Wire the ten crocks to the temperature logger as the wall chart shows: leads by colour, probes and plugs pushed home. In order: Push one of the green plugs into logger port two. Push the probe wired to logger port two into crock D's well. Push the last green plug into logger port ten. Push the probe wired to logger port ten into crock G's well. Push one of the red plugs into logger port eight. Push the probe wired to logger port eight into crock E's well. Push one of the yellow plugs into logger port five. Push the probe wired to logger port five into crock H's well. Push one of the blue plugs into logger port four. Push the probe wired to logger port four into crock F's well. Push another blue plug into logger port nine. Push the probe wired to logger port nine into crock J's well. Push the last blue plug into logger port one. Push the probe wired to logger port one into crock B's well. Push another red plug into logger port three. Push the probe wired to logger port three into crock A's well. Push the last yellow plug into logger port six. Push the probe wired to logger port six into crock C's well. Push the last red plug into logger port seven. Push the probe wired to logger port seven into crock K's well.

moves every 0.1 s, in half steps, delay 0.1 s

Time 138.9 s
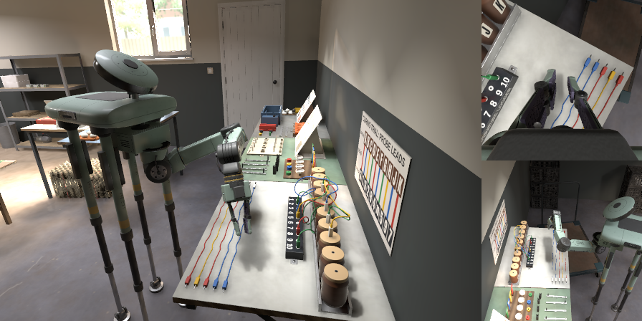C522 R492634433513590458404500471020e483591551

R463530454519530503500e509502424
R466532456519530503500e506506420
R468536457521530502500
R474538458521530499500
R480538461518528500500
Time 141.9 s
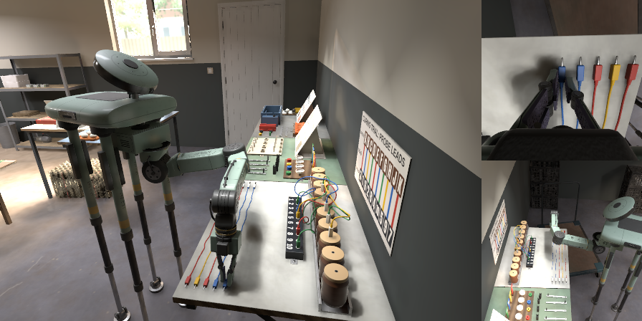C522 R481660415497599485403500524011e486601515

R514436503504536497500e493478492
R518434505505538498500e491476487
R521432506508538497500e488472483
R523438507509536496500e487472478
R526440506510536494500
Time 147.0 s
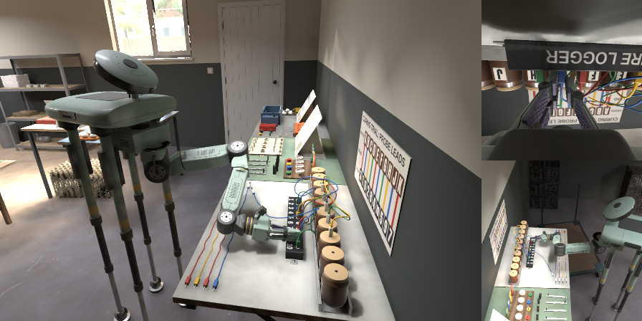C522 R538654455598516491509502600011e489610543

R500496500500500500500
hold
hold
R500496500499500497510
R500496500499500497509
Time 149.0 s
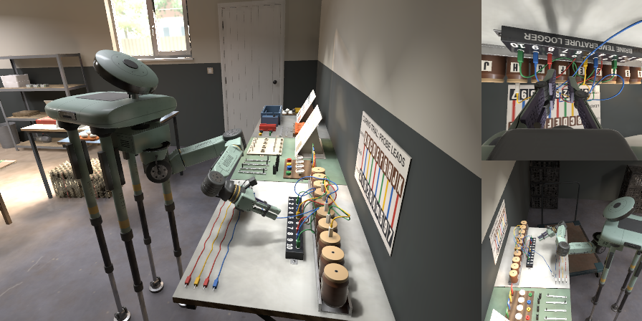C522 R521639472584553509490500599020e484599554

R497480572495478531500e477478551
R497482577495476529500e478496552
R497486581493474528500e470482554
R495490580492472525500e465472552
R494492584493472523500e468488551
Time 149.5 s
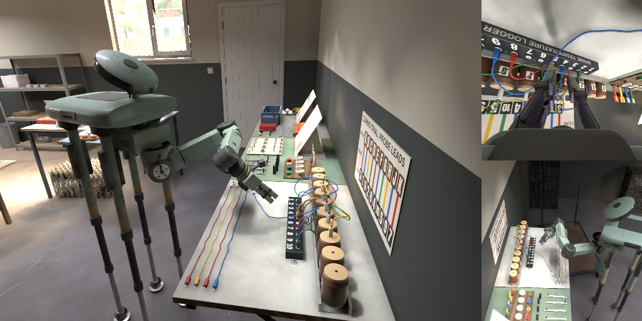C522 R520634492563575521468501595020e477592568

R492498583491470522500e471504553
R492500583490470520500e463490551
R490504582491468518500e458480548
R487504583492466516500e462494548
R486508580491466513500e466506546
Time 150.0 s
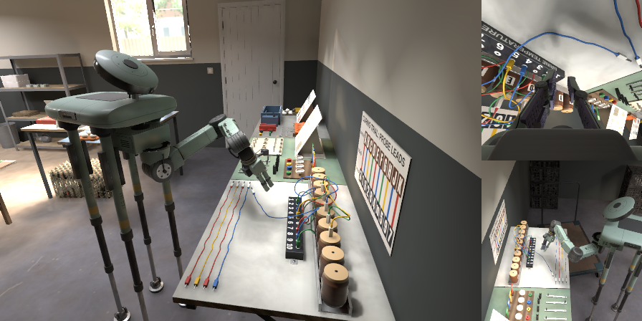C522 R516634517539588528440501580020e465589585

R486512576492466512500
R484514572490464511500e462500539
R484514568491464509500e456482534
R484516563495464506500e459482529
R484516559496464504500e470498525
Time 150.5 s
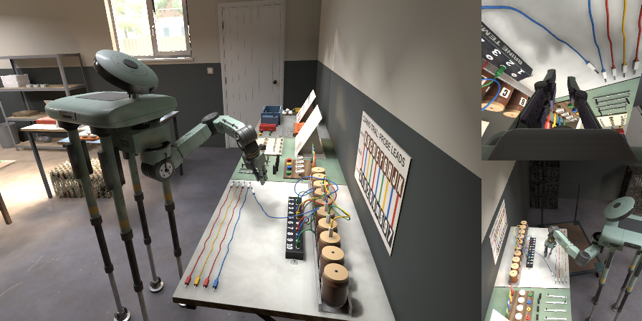C522 R512638536521593531417500556020e454587596

R484518555496462503500e475506523
R485518548497462501500e479506519
R486520542499462502500e484504514
R486520536500464500500
R487520531503462499500
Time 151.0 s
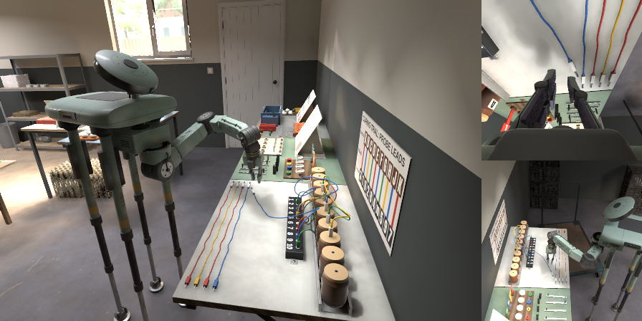C522 R508642548510594533404500527020e449589600

R488518528504462500500
R491518522504462500500
R494516517506464501500
R495514511506468501500e510492489
R496510507504476500500
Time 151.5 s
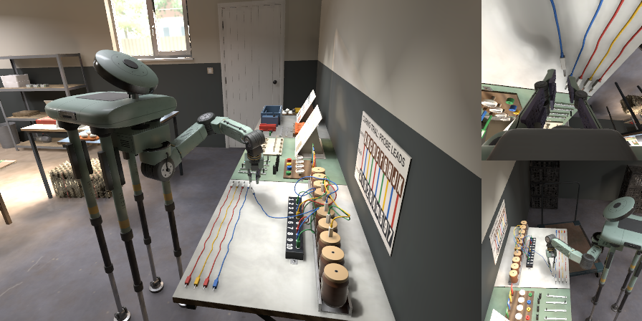C522 R506647554497592538400500493020e449590601

R498506504504484500500
R499504502
hold
hold
hold
R502532501
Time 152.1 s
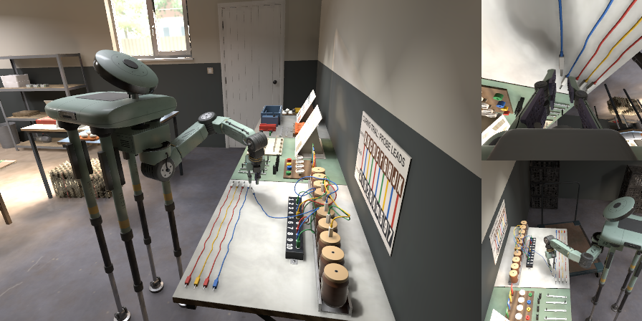C522 R505648555493591540401500483020e451589599

R503564499500498500500
R503566499
R500550500e504518504
R500530500
R500518500
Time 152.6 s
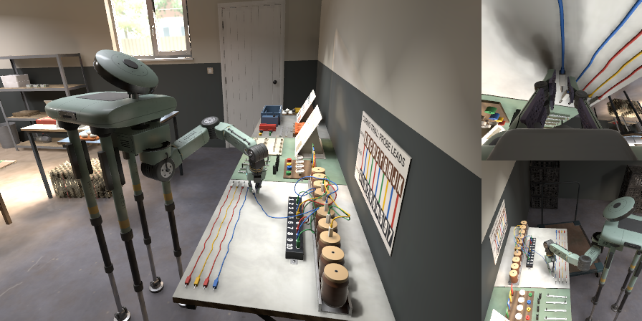C522 R505662555493591540402500482020e453595600

hold
hold
R500500500500500500480
hold
hold
hold
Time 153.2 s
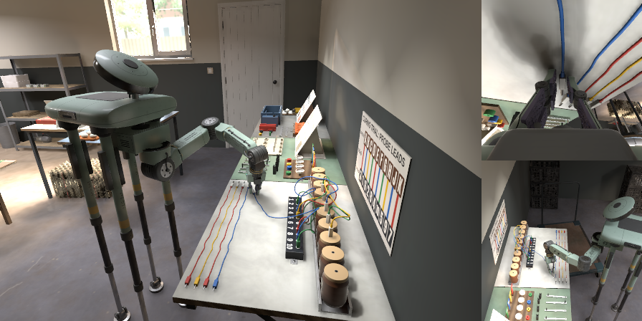C522 R505663555493591540402500482016e453596600

hold
hold
hold
hold
hold
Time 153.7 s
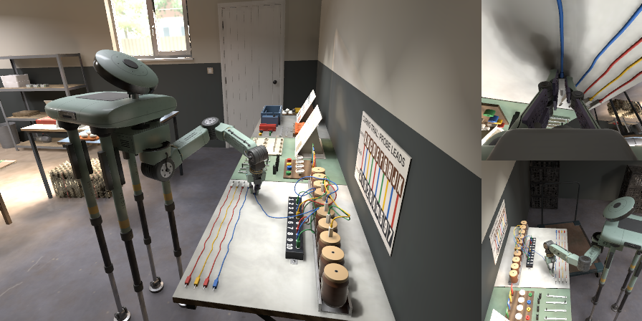C522 R505663555493591540402500482011e453596600

hold
R508480493490496497500
R517458484481492497500
R525440477473488495500
R535428471470486494500e491492504
R542426465469484491500e499490497
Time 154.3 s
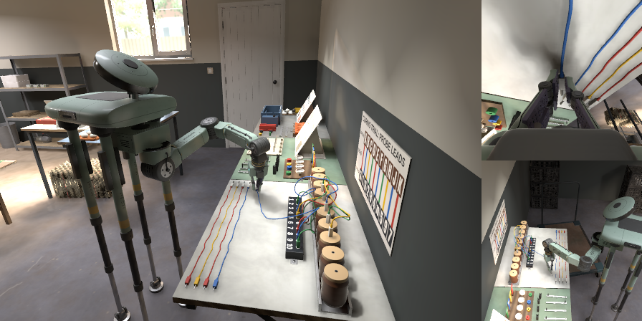C522 R509655552493596528403500476011e452596601

R547426461469482491500e505494494
R550426458468482488500e513496488
R551430456471480487500e513496488
R553434453471480487500e517496484
R556436447471480486500e521496481
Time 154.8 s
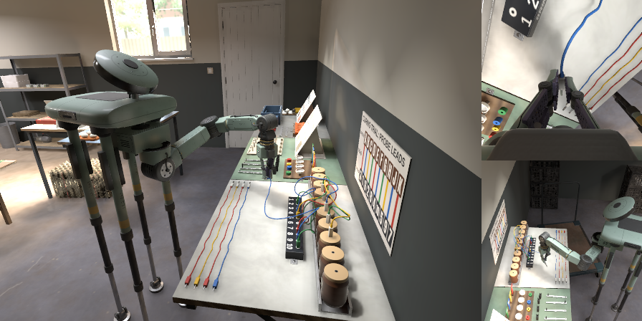C522 R522635541501600499408500460011e454594599

R555438445472478484500e519492480
R555440440472478484500
R555442436473478482500
R555446431476476481500
R553450426476476481500e520488474
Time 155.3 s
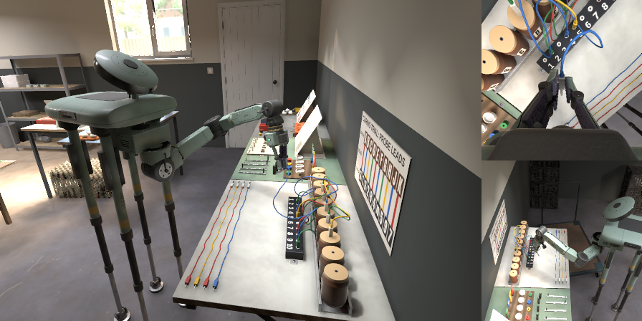C522 R537618526517595475418500443011e460592593

R551452421477476479500e518484473
R549456417479474478500e520484470
R543460414481474479500e518486469
R540464406479474478500e521482463
R538470403482474478500e526496462
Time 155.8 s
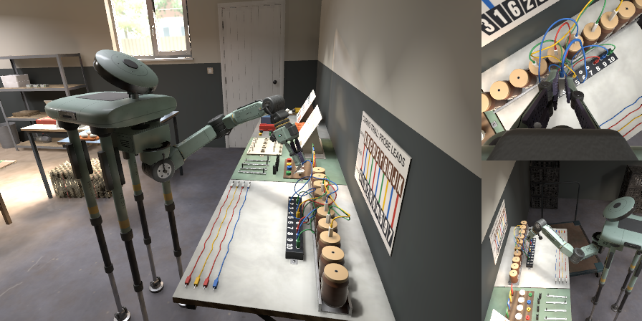C522 R550605504540584464433500425011e466588584

R531476399485474477500e532502454
R525480396487474478500e531498446
R522484395488476479500e536504437
R516490392488476479500e536502429
R511500394490476479500e535506421
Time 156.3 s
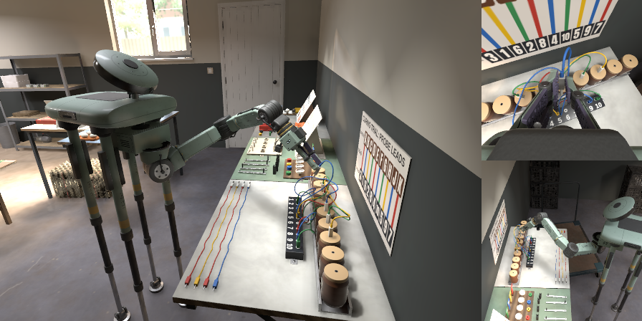C522 R559598477564569466453500412011e475587569

R506502391493476479500e537512409
R503508392495478479500e531508403
R498514392494478481500e521496396
R491522393496478482500e513496394
R487530397497480483500e509504393
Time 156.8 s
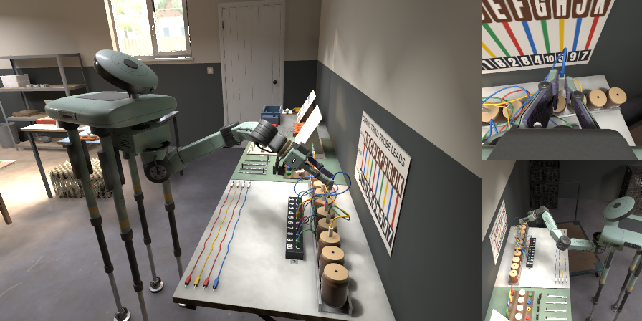C522 R561599448580555477473499404011e483588545

R485540401498482486500e506514391
R483550409497484487500e502524398
R482564419499486488500e499532408
R483576431501488489500e497538422
R488572458e499534453
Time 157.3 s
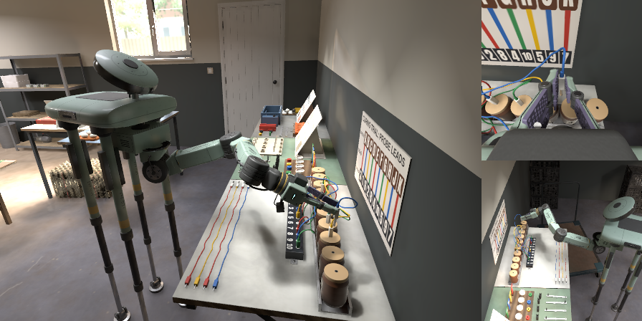C522 R558611422589544490489500401011e485593517

R492558480499498497500e503528477
R496532494
hold
hold
hold
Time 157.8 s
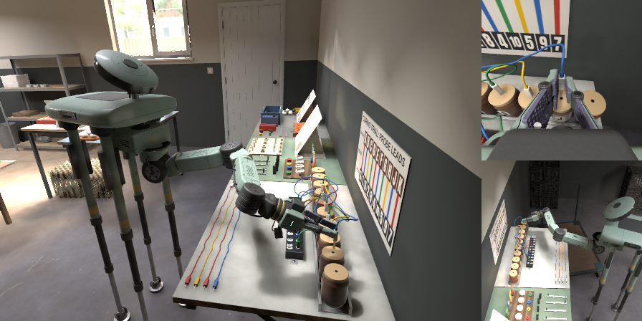C522 R556623416591541493492500400011e485599510

R499510502499500497500
R499520502
R499526502499500497500
R500526500
R500530500
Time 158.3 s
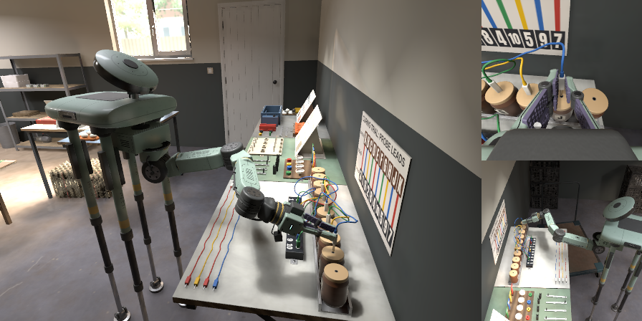C522 R556626417592540492492499400011e485601511

R500532500499500502500e502508496
R502534501500500504500e501506498
R504532500501500507500e502512501
R503532499
R504530497
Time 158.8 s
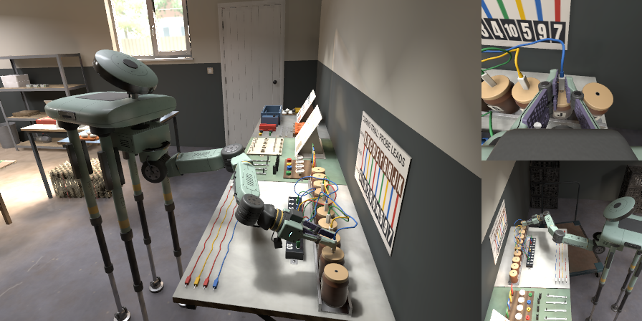C522 R556632417591540492492498400011e486603510

R501522498
hold
R500508500500500500500
R500500500501500498500
R500498500
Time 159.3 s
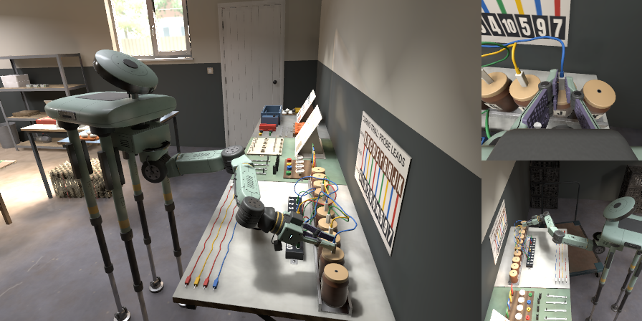C522 R556634417592540492492499400011e486604510

hold
hold
hold
R500498500500500500510
R500498500500500500509
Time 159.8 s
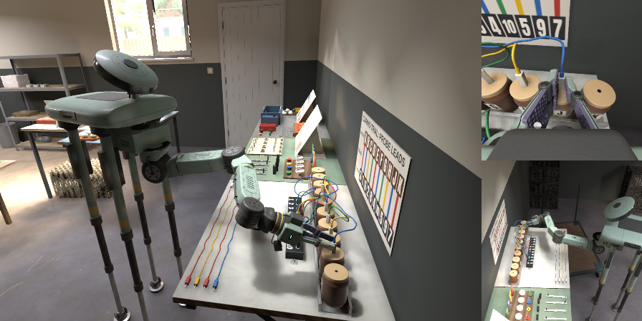C522 R556634416591540493492499400011e486604510

hold
hold
R496500500
R481492502
R462482505
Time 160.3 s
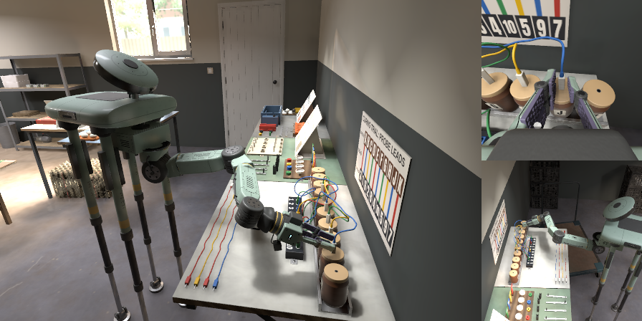C522 R554633417592540492492499400020e486604511

R441472506e497474510
R432468506500502500500e496470512
R434472507501512507500e500472531
R442482509504522515500
R445486511506528519500
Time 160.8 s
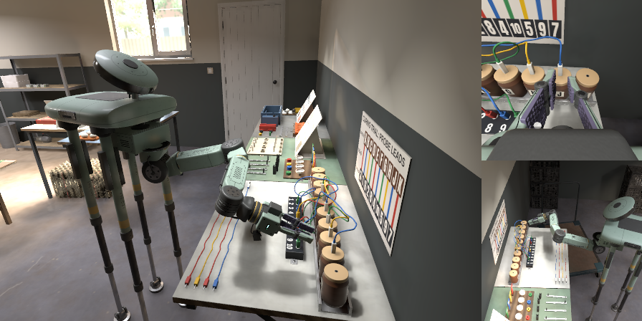C522 R539627418589543487486499401020e486598515

R446490509506532519500
R446490509508534520500e502488559
R448492510508534520500e500490554
R446494509508534520500e499494547
R447498507509532518500
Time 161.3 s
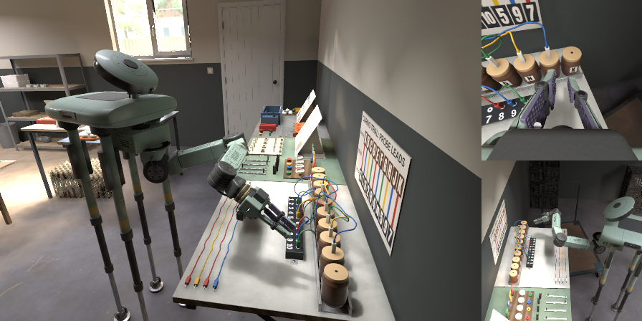C522 R523624421571560464454500411020e486595533

R447500507512532517500
R447502507513534518500
R447506507513534518500
R447508507514534516500e500504518
R445512506515534514500e500504513
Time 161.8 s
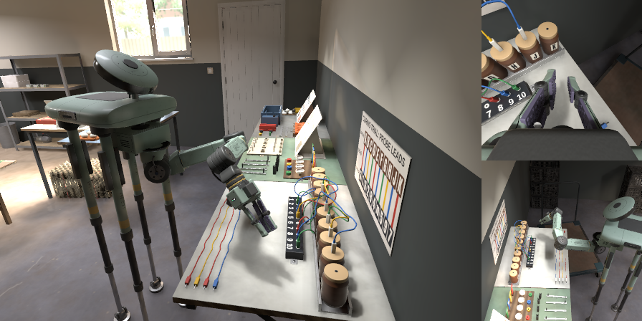C522 R510625422550573454432500427020e487596539

R445512506515532514500e501506507
R448516505516532513500e503510499
R449518503517532511500e504510493
R447522503517534511500e504510488
R450524502517532511500
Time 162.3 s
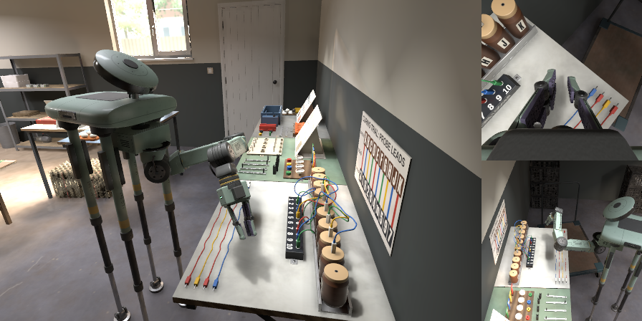C522 R495629424527584453413501451020e487598540

R448526501520534510500
R450528497519534507500
R455532495520532505500
R458534495521530504500
R461536489521532504500
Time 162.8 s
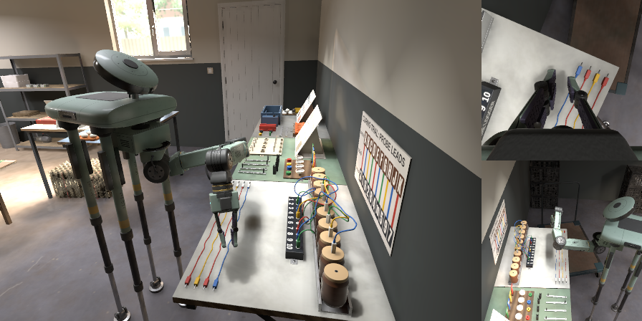C522 R482636423508593464402500480020e488601533

R465538485519532503500e498502454
R469542482520532501500
R477538479519530498500
R486534479516526499500
R493526483512518499500
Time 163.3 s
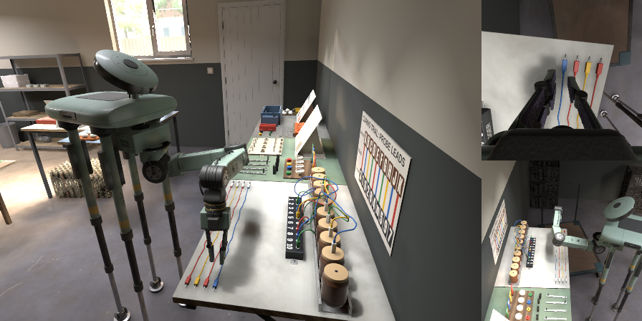C522 R474647418498598481400500510020e488603520

R496512491505510498500
R499504497
hold
R500500500
R500506500
R499534497
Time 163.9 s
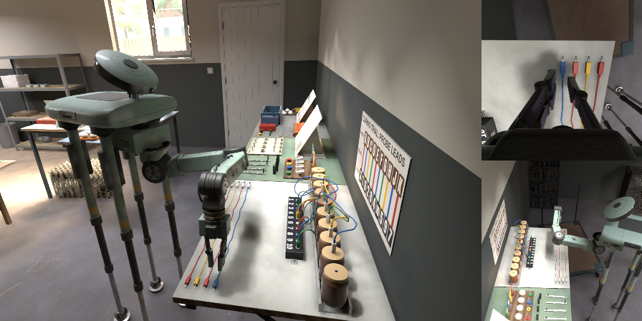C522 R473649417498599485401500516020e487604514

R499562497e504528500
R499564497e504526504
R500550500
R500532500
R500516500
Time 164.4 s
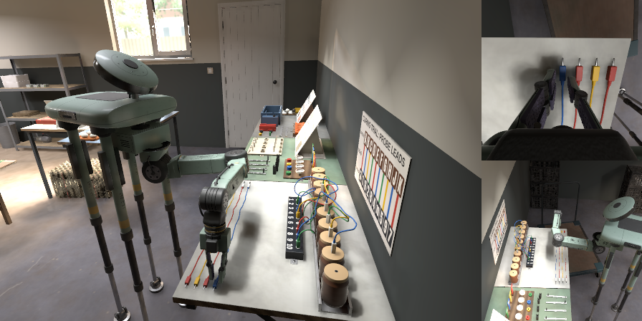C522 R473662416498599485401500516020e488610514

R500506500
hold
R500502500500500500480
hold
hold
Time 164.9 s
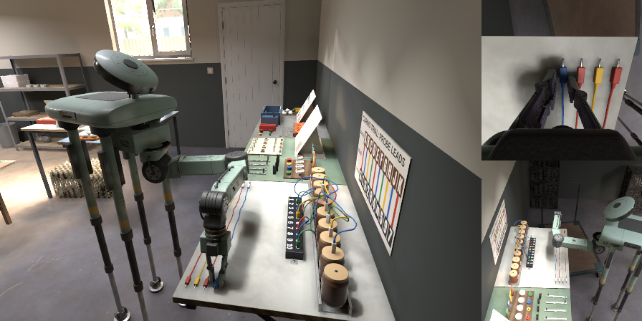C522 R473664416498599484401501516017e488611515

hold
hold
hold
hold
hold
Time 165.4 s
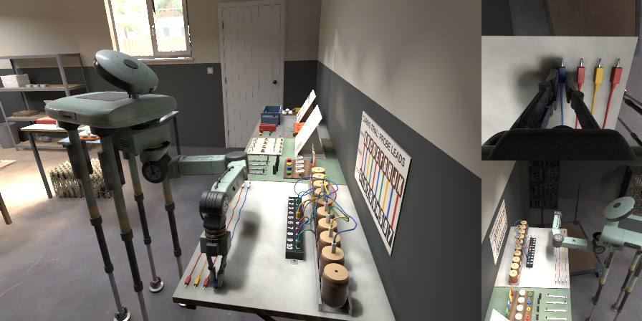C522 R473664416498599484401501516011e488611515

R504476502504508500500
R506450505510518498500
R512426513515526496500e489454481
R517418520516530495500e486444479
R525418526520532492500e485446486
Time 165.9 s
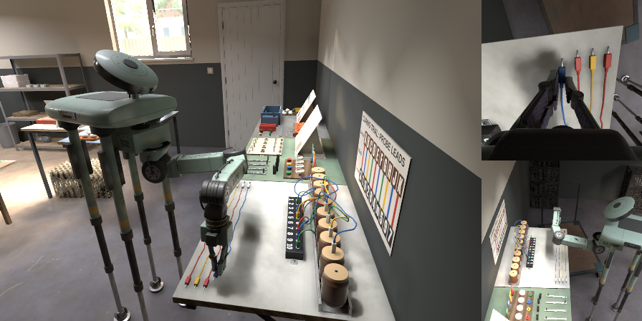C522 R475652418498600493405500531011e487605512

R530422533521532490500e485450490
R536426540521532490500e487452495
R540432545520530488500e487454500
R545436552521530486500e487456512
R549442558521530486500e489458521
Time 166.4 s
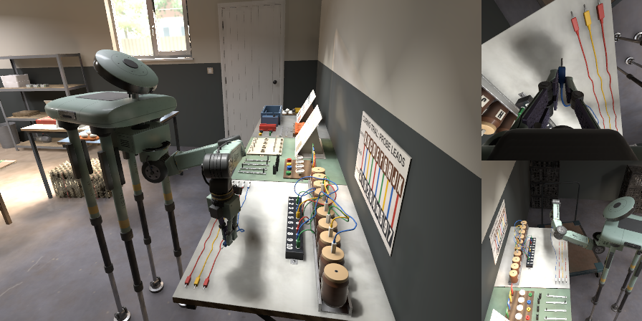C522 R485631430509599512420500560011e482590511

R552448562520528483500
R554452565519528480500
R557456569519528480500
R558462572517528479500e493466555
R559466574516528477500e491466567
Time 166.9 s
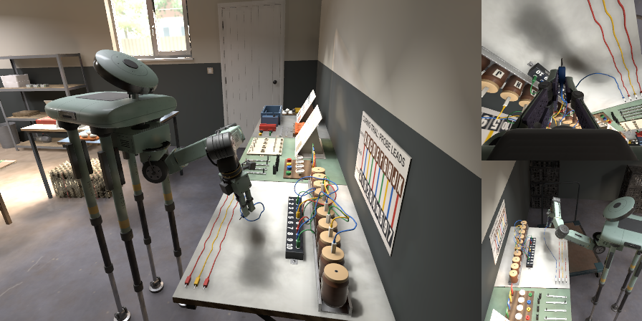C522 R498619446528594522437500577011e481583519

R559470579516526477500e491474572
R561476580516524477500e490480578
R563480583514524476500e485482587
R561486584513524475500e483490592
R561490587512524472500e479496599
